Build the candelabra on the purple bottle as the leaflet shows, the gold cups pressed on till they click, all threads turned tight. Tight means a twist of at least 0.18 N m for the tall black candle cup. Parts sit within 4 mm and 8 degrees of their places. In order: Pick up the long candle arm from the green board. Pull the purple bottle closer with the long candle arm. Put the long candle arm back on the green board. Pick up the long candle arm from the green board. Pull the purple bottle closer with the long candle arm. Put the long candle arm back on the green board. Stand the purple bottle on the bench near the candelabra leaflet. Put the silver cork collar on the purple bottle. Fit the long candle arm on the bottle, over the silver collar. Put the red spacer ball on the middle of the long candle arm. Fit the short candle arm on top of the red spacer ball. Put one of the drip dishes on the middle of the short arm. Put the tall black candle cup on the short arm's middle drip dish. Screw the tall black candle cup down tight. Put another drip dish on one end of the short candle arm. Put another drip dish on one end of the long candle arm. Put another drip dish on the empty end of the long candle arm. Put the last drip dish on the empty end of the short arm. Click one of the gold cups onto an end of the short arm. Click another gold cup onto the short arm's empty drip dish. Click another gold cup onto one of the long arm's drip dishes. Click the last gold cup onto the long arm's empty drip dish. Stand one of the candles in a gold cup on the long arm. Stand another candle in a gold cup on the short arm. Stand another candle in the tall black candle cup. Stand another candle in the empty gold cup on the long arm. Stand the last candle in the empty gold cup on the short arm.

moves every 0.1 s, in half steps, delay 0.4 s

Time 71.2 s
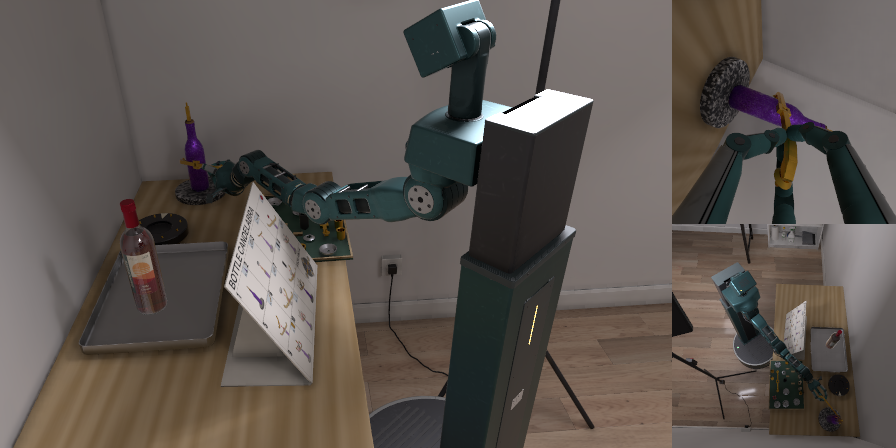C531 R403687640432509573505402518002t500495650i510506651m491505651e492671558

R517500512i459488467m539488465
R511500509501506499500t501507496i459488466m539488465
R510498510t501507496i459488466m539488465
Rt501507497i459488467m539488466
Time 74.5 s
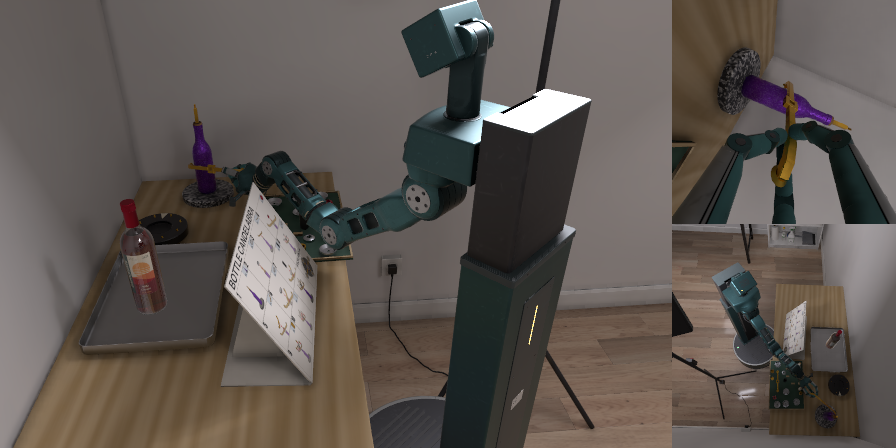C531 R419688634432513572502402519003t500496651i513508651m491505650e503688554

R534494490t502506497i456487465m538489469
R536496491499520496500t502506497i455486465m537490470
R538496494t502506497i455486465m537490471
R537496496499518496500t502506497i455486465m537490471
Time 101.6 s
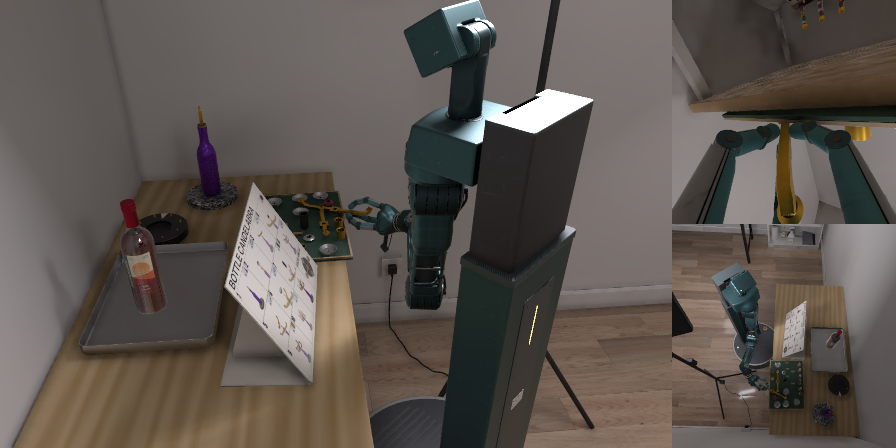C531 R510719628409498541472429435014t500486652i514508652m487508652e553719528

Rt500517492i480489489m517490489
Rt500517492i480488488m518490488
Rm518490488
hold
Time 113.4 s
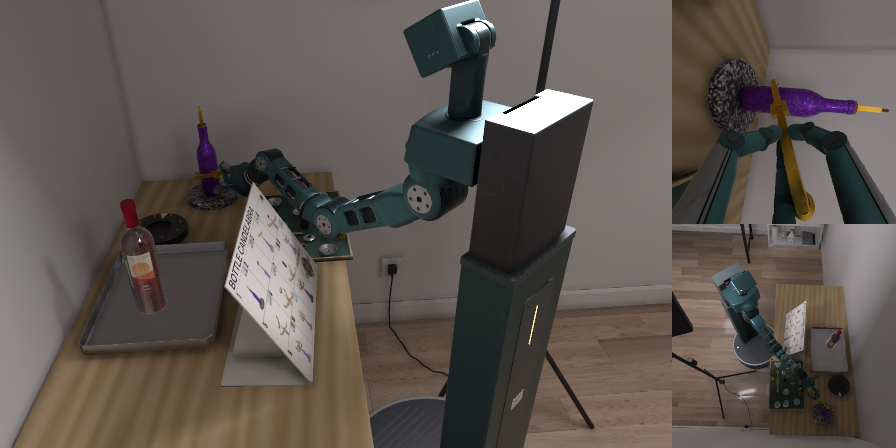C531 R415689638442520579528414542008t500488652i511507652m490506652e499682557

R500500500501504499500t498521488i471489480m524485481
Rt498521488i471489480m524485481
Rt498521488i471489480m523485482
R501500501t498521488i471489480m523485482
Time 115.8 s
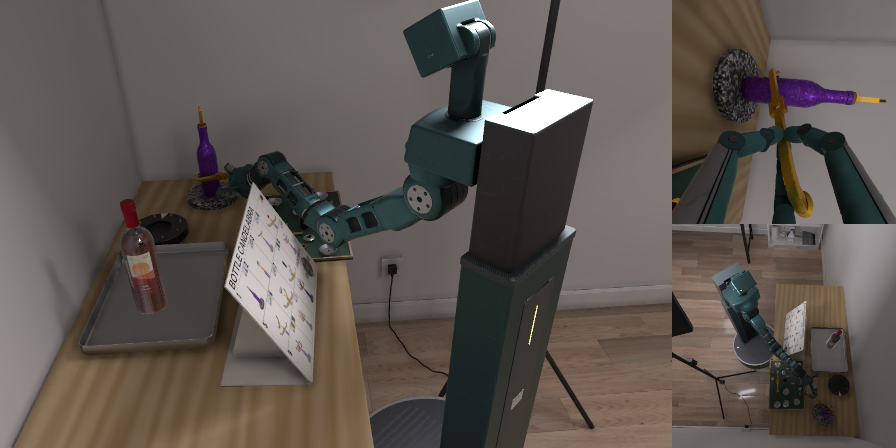C531 R419689636445519581528413540006t500490651i508505650m487507654e501686554

R499496499499478501500t497517490i477497486m526483479
R500492497501478501500t497517491i477497487m526483480
R499490493501478501500t497517490i477497487m525483480
R498488486500478503500t497517490i478497487m525483480
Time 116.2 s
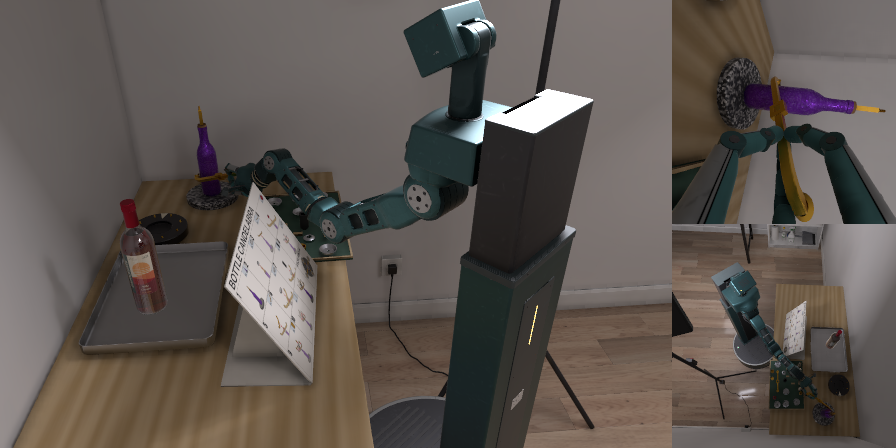C531 R419689637436521574522413543006t500490651i508505650m488507653e503685557

R498480474500480503500t497518490i478498487m526482479
R505474465500484503500t497518490i478498487m526482479
R528470463500488503500t497517490i478498487m526482479
R553470466t497517490i478498487m525482479
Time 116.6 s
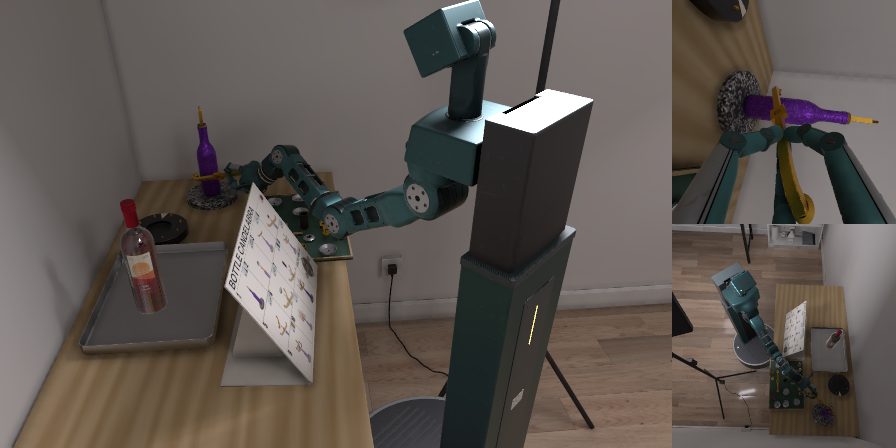C531 R418688636425520563515413546005t500490651i508504650m488507653e505683560

R569470471503496500500t497517490i478499488m525482479
R573474475504496499500t497518490i478499488m525482479
R577478486513494499500t497518490i478499488m525482480
R582484500523492498500t497518490i478500488m525482480
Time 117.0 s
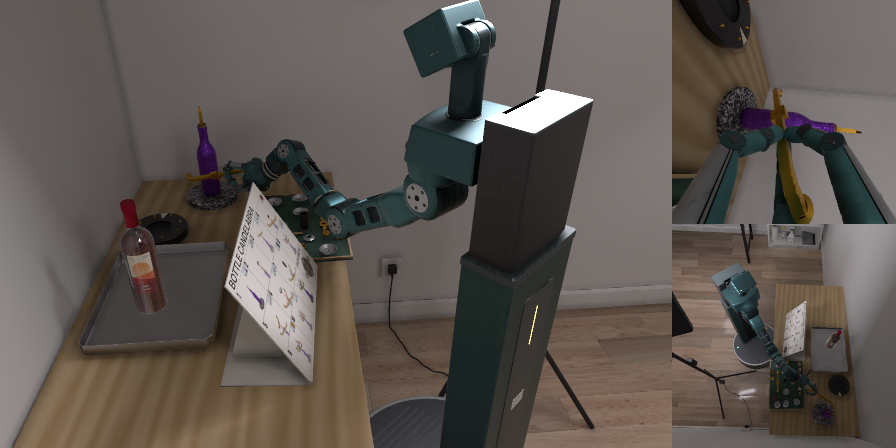C531 R420684629417519553511413548005t500490652i508504650m489507653e507685560

R586490513530492497500t497517490i478500488m525481479
R584492523535492497500t497518490i478500488m525481479
R583496524538492494500t497518490i478500488m525481479
R583498521538492491500t497518490i478500488m525481479
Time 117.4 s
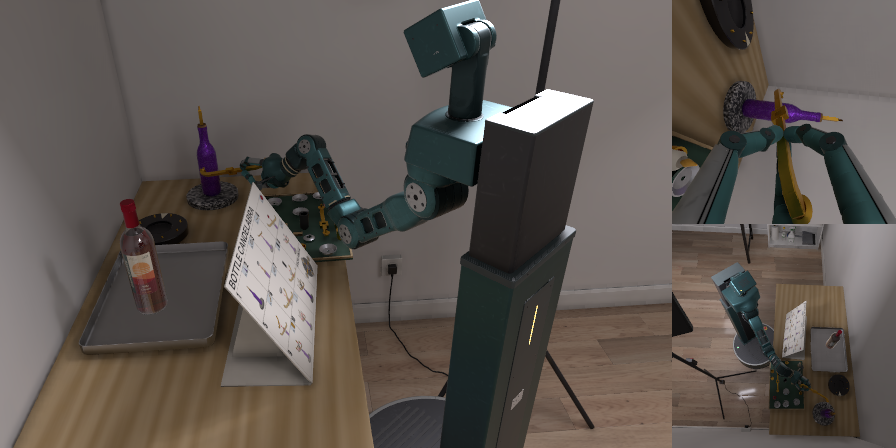C531 R434678624416517551509411545005t500490652i508504650m489507652e515692559

R582500517537492490500t497518490i478500489m525481480
R580502513537492490500t498518490i479500489m525481479
R580506507537492487500t498518490i479500489m525481479
R581506504536494486500t498518490i479500489m525481479
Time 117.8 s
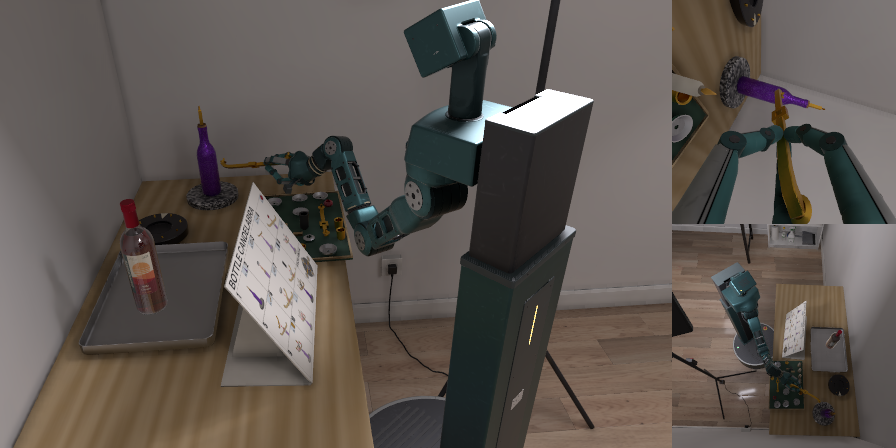C531 R452676627413508549504403523005t500489652i508504650m489507652e525698559

R583510501534494484500t498518490i479500489m525481479
R589516499533494483500t498518490i479501489m525481479
R589522496527494485500t498518490i479501489m525480479
R588528494519496488500t498518490i479501489m525480479
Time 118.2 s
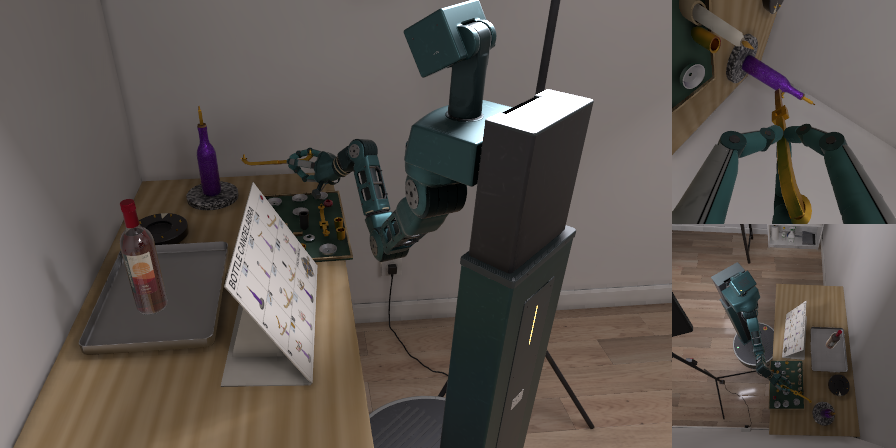C531 R469677630410503544495400496005t500489652i508504650m489507652e535702557

R584530493512498492500t498518490i479501490m525480479
R578530493509500495500t498518490i479501490m525480479
R573530490506500497500t498518490i479501490m525480479
R565528488t498518490i479501490m525480479
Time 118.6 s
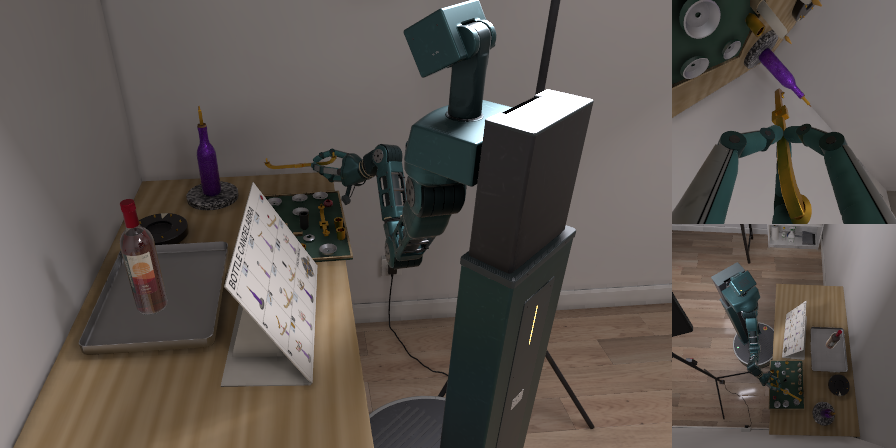C531 R487680630409503541484405473005t500489652i508504650m489506652e544707554

R551520490t498518490i479501490m525480479
R534514493t498518490i479501490m525480479
R516506496t498518490i479501490m525480479
Rt498518490i480501490m525480479
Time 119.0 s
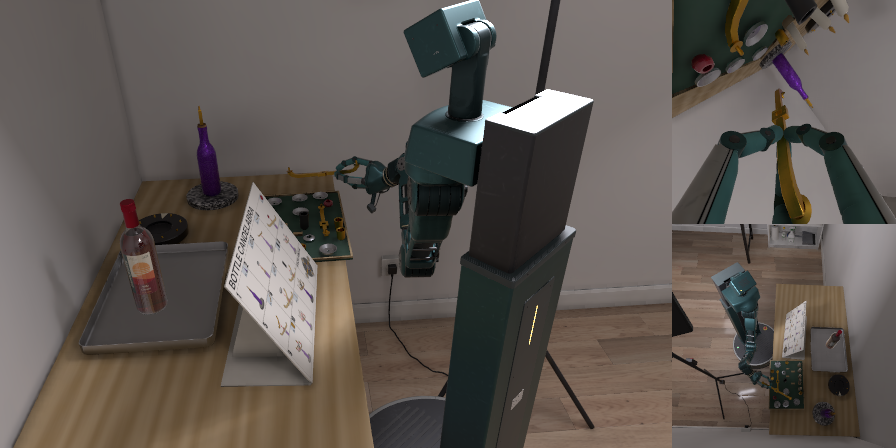C531 R503686628409505541480408467005t500489652i508504651m489506652e552710549

R500500500t498518489i480501490m525479478
Rt498518489i480501490m525479478
R500502500501500501500t498518489i480501490m525479478
R500520500506500503500t498518489i480501490m525479478
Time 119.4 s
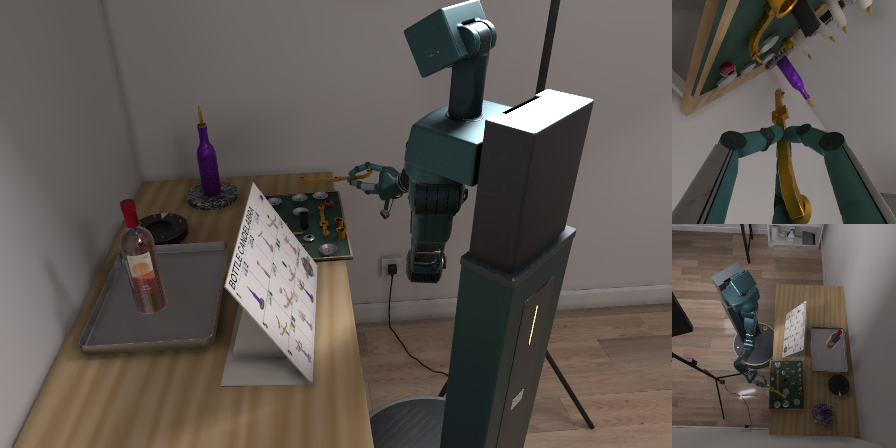C531 R511689626409505541480408466005t500489652i508504651m489506652e555712546

R500542500510500505500t498518489i480501490m525479478
R500560500514500506500t498518489i480501490m525479478
R500570500517502509500t498518489i480502490m525479478
R501576499518502510500t498518490i480502491m525479478
R501572499517502509500t498518490i480502491m525479478
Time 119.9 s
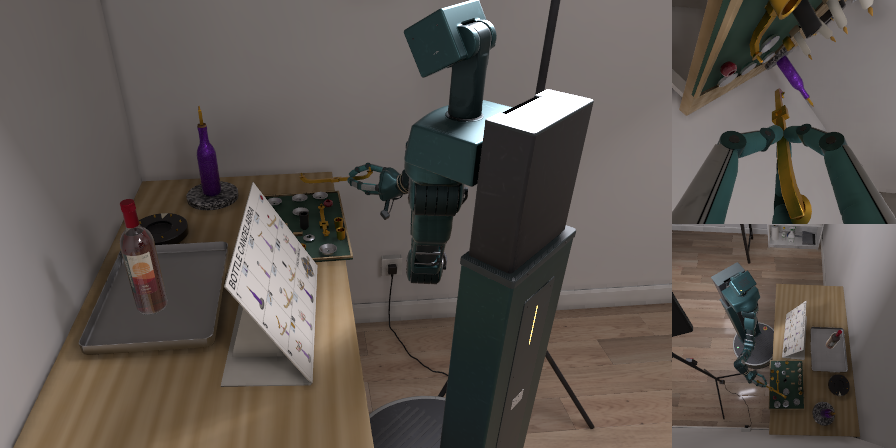C531 R511691626409504541481408465005t500490651i508504651m489506652e555712544

R501556499512502507500t498518490i480502491m525479478
R500540500507502504500t498519490i480502491m524478478
R500532500t498519489i480502490m524478477
R500530500t498519489i480502491m524478478
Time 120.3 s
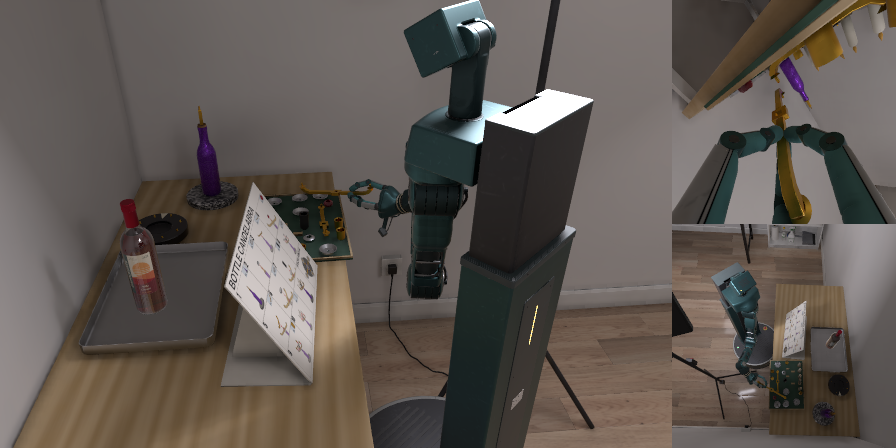C531 R511704626409494541486412455005t500489651i508504651m489506652e554717534

R500526500t498519489i480502491m524478478
R500520500t498519489i481502491m524478478
R500516500t498519489i481502491m524478478
R500512500t498519489i481502491m524478478
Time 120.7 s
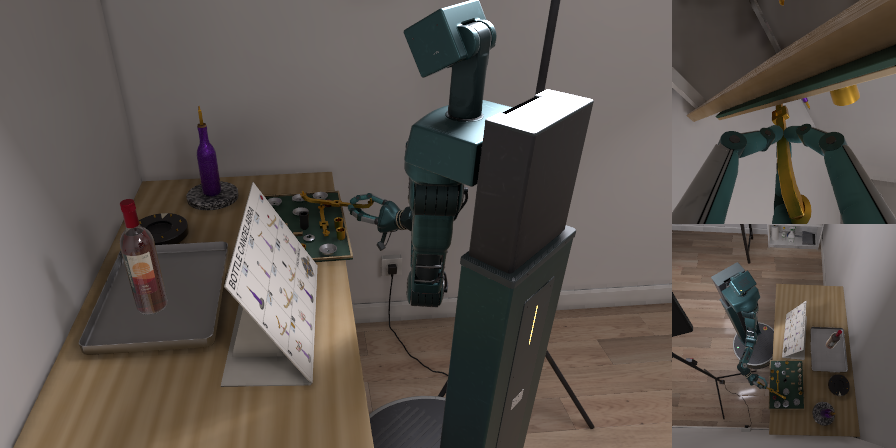C531 R511714626409488541489414450005t500489652i508504651m489506652e554718530

R500508500t498519489i481502491m524478477
Rt498514492i487497494m519483484
Rt499505498i495501498m507494496
Rt500499500i501500500m500500501
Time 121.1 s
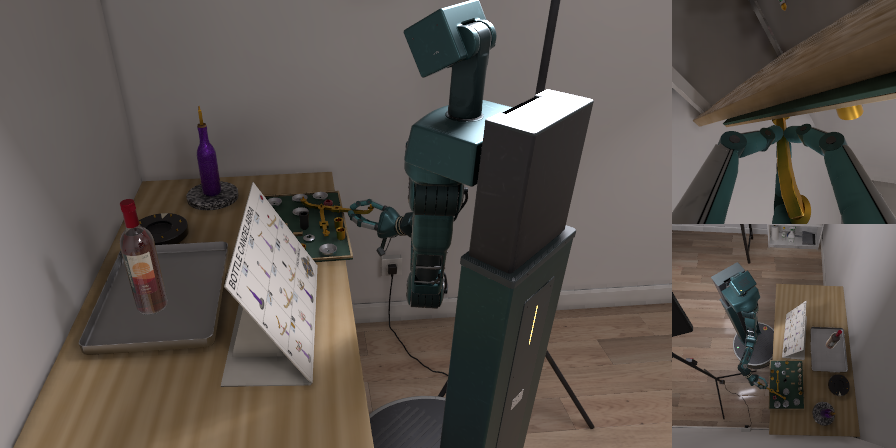C531 R511719626409488541489414450005t500489652i508505651m489506652e554718529

Rt500499500i501501500m499500500
Rt500499499i502501499m499501499
Rt500498499i502501500m499501499
Rt500494499i505503500m496502499
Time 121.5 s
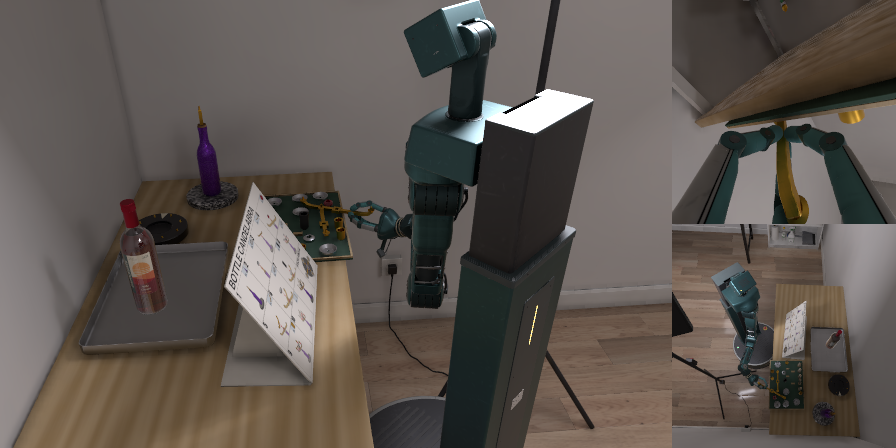C531 R511720626410488541488414450006t500489652i508505651m488507652e554718529

Rt500492500i507504501m494503499
Rt500494501i506504501m496502500
hold
R500500500500500497500t500496501i505503501m497502501
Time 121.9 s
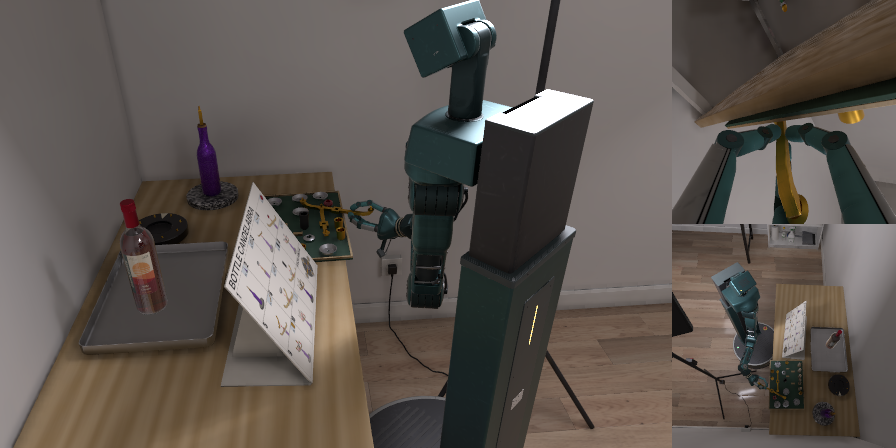C531 R511720626409488541488414450011t500486652i510506650m486508653e554718529

R503498500499498487500t500497500
R506496500498498474500m498501500
R508492500497498465500
R508492500497498462500
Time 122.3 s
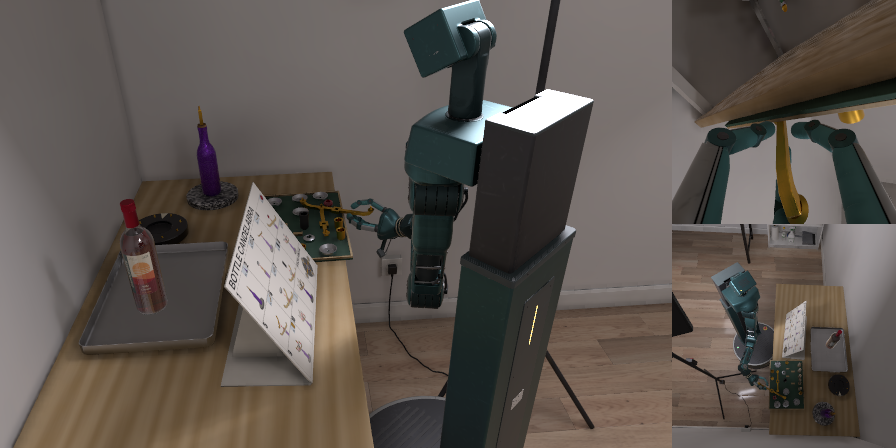C531 R511720626410488541488414450025t500479652i517510652m481511652e554718529

R506494500509498469500
R503498500522496477500
R501500499532494481500
R503500497536494483500
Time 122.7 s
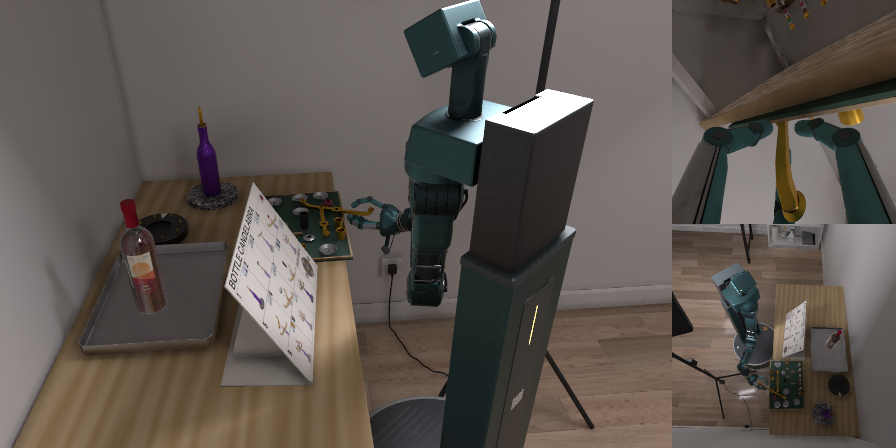C531 R512720626408503540476416451031t500476652i520512652m479512652e554718531

R503500497536494486500
R504500499536494486500
R504500499536494486500
R504502499536496486500
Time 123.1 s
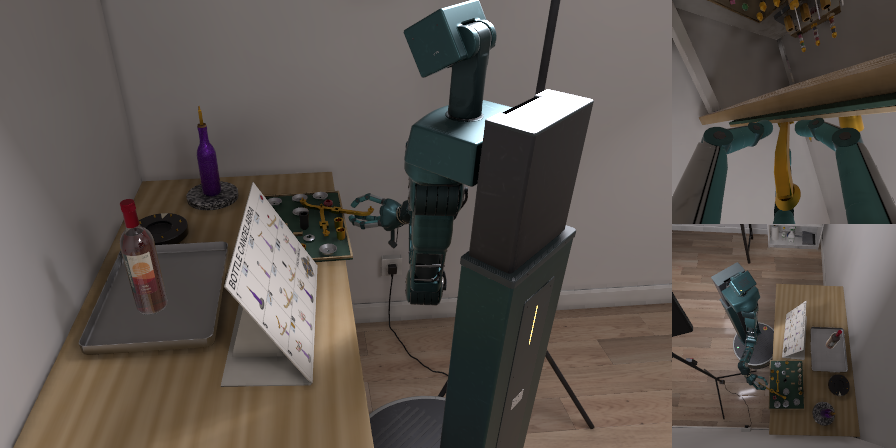C531 R513719626409516539462429440032t500476652i521512652m479512652e553718531

R504500499536496486500
R504500496536494486500t500502500i499499500m502499500
R507498496537494487500t500505498i494496497m506496497
R510500496537494487500t500501500i499499500m501499500
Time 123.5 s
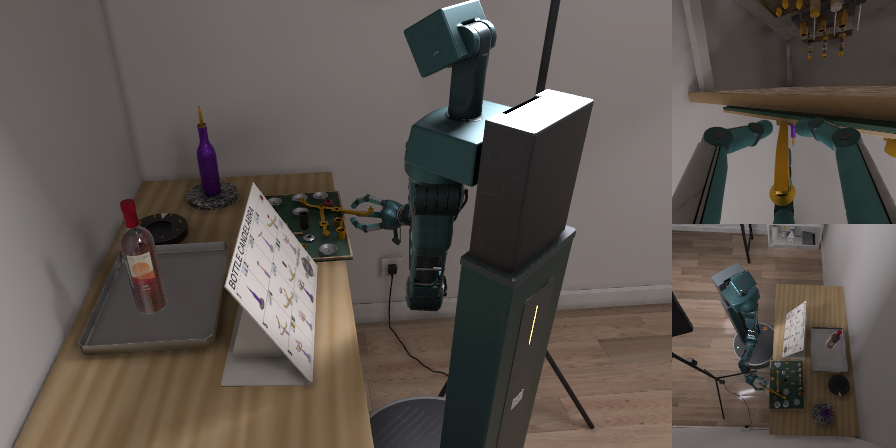C531 R514719626409516539459452423032t500476652i521512652m479512652e553719526

R513502496534496490500t500505498i494496497m507496497
R514500498531496493500t500499501i502501501m498501501
R510500499520498495500
Rm496502502
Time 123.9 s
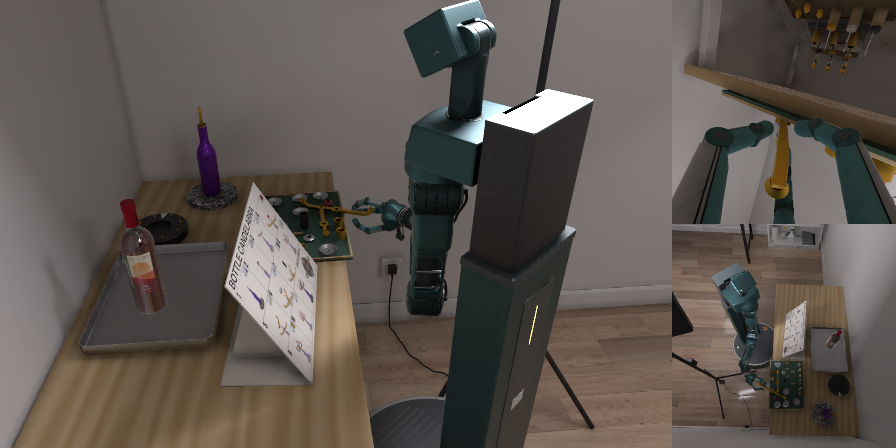C531 R515719625409515539458478412027t500478652i519511652m481511652e553720523

Ri502501501
hold
Rt500502500i499499500m502499500
R500500503t500503499i497498499m504498499
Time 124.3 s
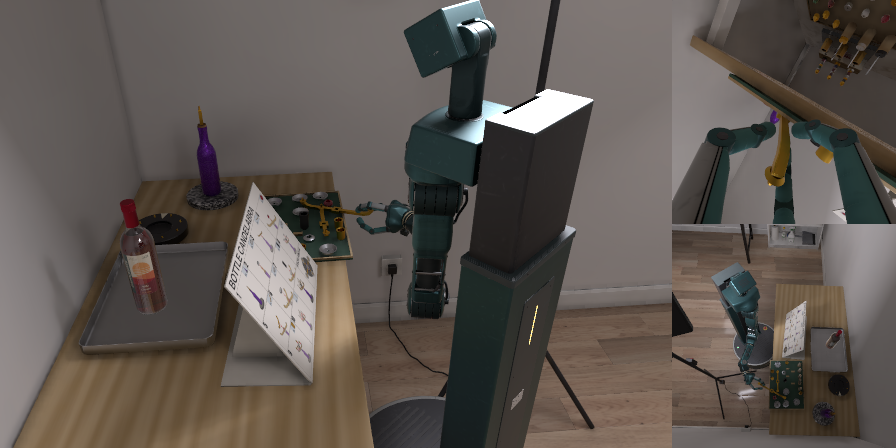C531 R518719625409512540460500408025t500479652i518510651m483510651e553720521

R501500504t500510496i487492494m514492494
R501498504t500503500i497498500m503498500
Rt500501502i499500502m501499502
Rt500500502i505503502m495503502
Rt500503501i504502501
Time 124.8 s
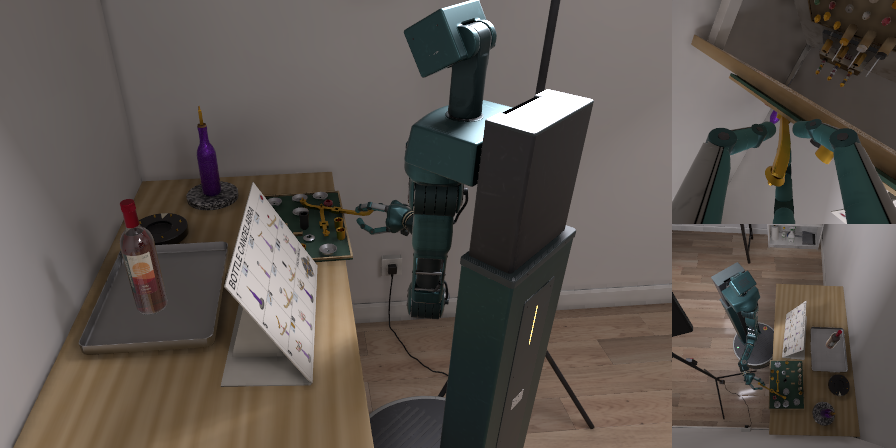C531 R518719625409512540460500408022t500481652i517510651m484509652e553720521

Rt500505500
Rt500505500
Rt500505500
Rt500505500
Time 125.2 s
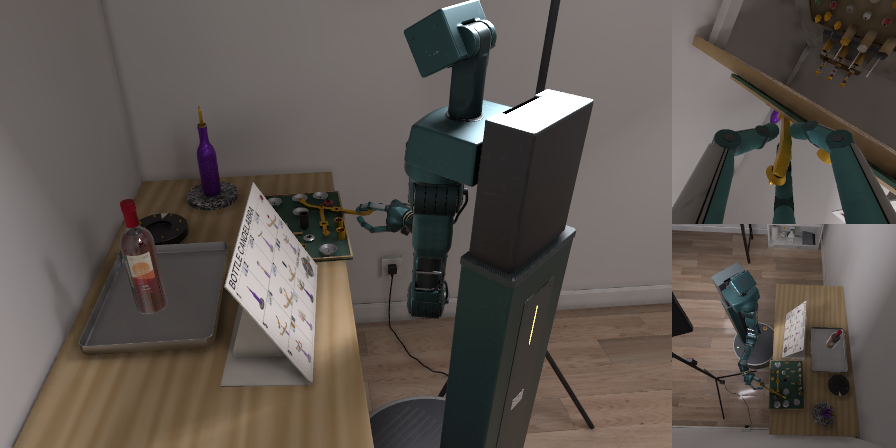C531 R518719626409512540460500408017t500485652i515509652m485509652e554720522

Rt500505500
Rt500505497i493496497m507496497
Rt500515491i479488489m521488489
Rt500501501i497498501m503498501
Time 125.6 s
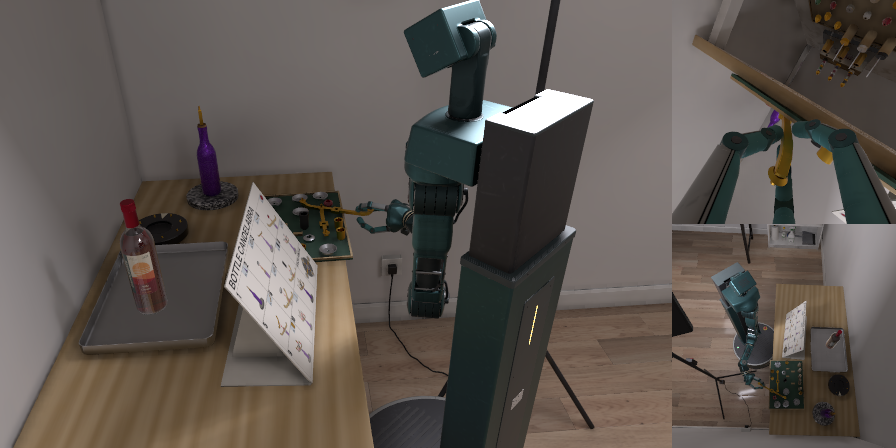C531 R518719626409512540460500408016t500491653i517510652m483510652e554720522

Rt500498501i501501501m499500501
Rt500508494i487492491m514492491
Rt500520485i474485479m526485479
Rt500518487
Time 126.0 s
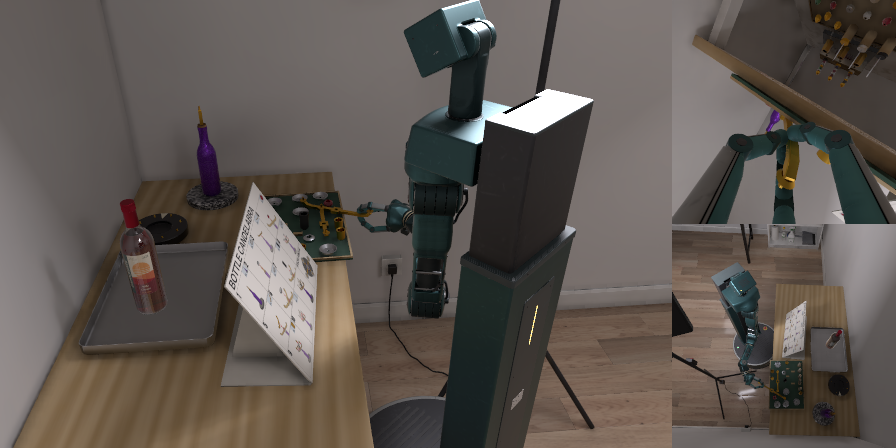C531 R518719626409512540460500408001t500499649i511506650m489506650e554720522

Rt500514491i478487484m523487483
Rt500514490i477487482m524486481
Rt500516488i474485478m527484477
Rt500492506i502501504m499501503
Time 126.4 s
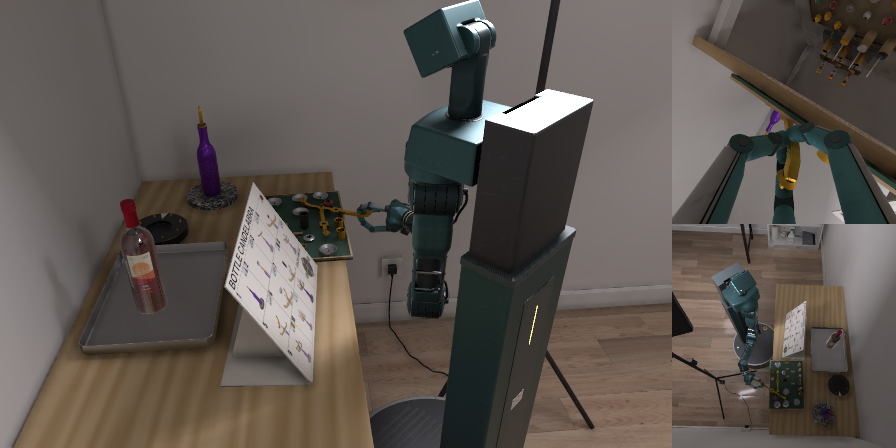C531 R518719626409512540460500408000t500502647i510506649m490506650e554720522

hold
Ri499500502m501500502
Rt500485503i501500500m499500500
Rt500483501i505503499m494503499
Rt500481500i511506500m489506500
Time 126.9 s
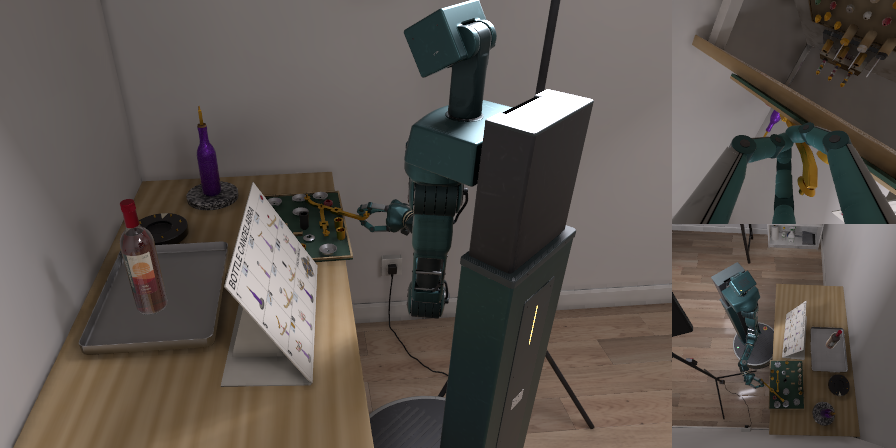C531 R518719626409512540460500408001t500503647i510506650m490506650e554720522

Rt500485500i512507500m488507500
hold
hold
hold
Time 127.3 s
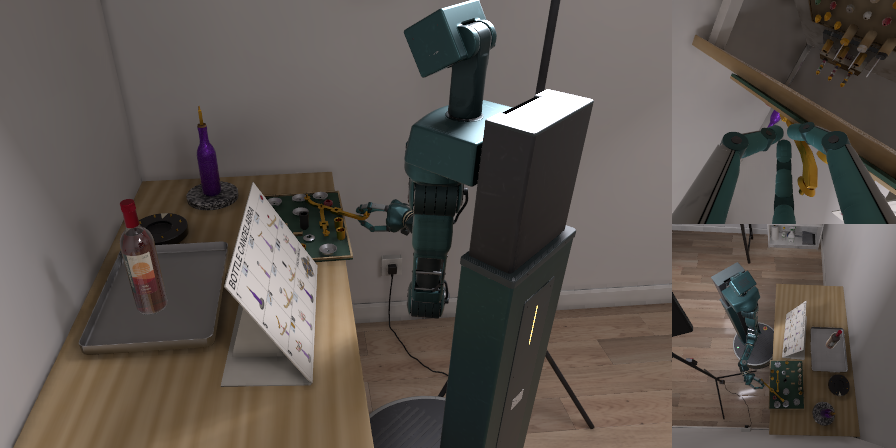C531 R518719626409512540460500408012t500487653i513507652m487507652e554720522

hold
R499500499500502500500
R496498493500506500500
R492498486500510500500
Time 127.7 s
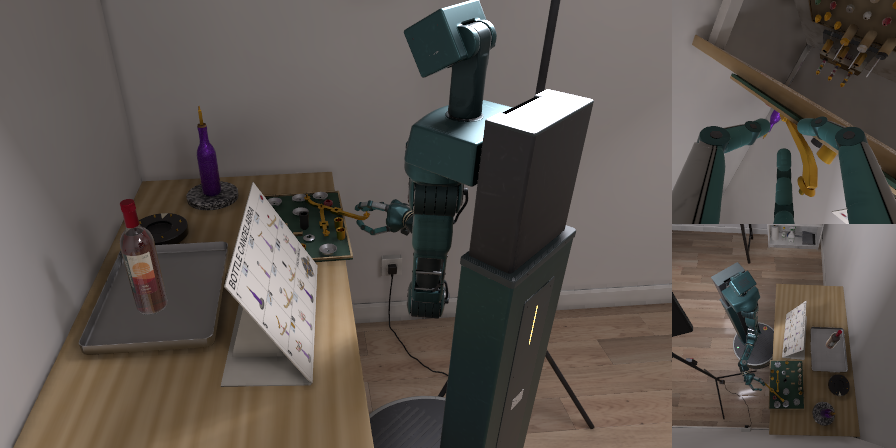C531 R518719626409512540460500408040t500472653i524514652m476514652e554720522

R488498478500514500500
R487500477500516500500
R487500477500518500500
R489500480500516500500t500504500i497498500m503498500
